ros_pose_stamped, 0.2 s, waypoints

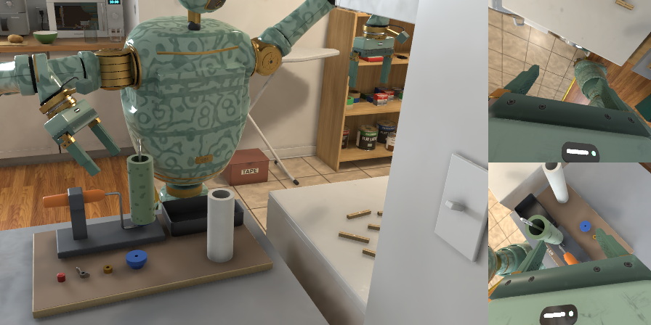R 470 -382 232, 39 48 -79, 78 -63 0, 95. L 411 389 305, 0 0 -100, 0 -100 0, 110. Base. Camera 1393 -608 635, -78 48 -40, 51 86 4
right_pose: {position: {x: 0.4702, y: -0.3822, z: 0.2325}, orientation: {x: -0.852, y: -0.410, z: -0.293, w: 0.139}}
right_gripper: {position: 0.0947}
left_pose: {position: {x: 0.4110, y: 0.3893, z: 0.3054}, orientation: {x: 1.000, y: 0.000, z: 0.000, w: 0.000}}
left_gripper: {position: 0.1100}
base: {forward: 0.0000, left: 0.0000, turn_left: 0.000}

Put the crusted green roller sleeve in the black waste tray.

right_pose: {position: {x: 0.4495, y: -0.3600, z: 0.2278}, orientation: {x: -0.829, y: -0.396, z: -0.354, w: 0.175}}
left_pose: {position: {x: 0.4111, y: 0.3894, z: 0.3054}, orientation: {x: 1.000, y: 0.000, z: 0.000, w: 0.000}}
base: {forward: 0.0000, left: 0.0001, turn_left: 0.000}
